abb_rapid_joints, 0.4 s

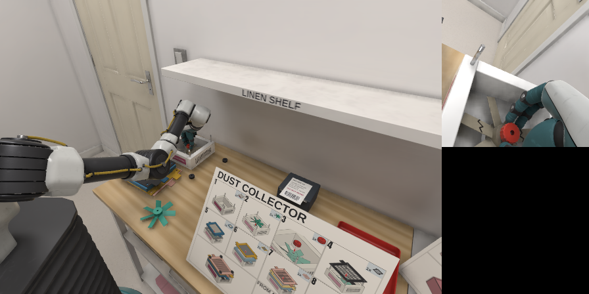R joints 53 24 58 45 -84 -48, 635 -376 62, 0 0 -100, 79 62 0, 25, tips 17 27 124, 24 66 125, 7 68 126, -10 41 57, -22 41 51. Torso joints 291. Base. Camera -264 -561 647, 83 3 -55, 3 -100 -1
MoveAbsJ [53.0,24.2,57.7,44.6,-83.8,-48.3], vmax, fine, tool0;
g_MoveTo 24.7;
Set_thumb [16.6,27.5,124.2];
Set_index [24.1,66.4,125.2];
Set_middle [6.7,67.9,125.6];
Set_ring [-9.5,41.5,56.8];
Set_little [-21.8,41.5,50.9];
Set_torso [290.6];
Set_base [0.0,0.0,0.0];

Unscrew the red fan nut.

MoveAbsJ [42.0,18.6,75.3,17.6,-76.7,-2.4], vmax, fine, tool0;
g_MoveTo 31.5;
Set_thumb [15.7,23.5,124.3];
Set_index [23.6,70.1,125.2];
Set_middle [6.6,70.5,125.7];
Set_ring [-9.5,39.9,64.4];
Set_little [-20.8,39.4,57.2];
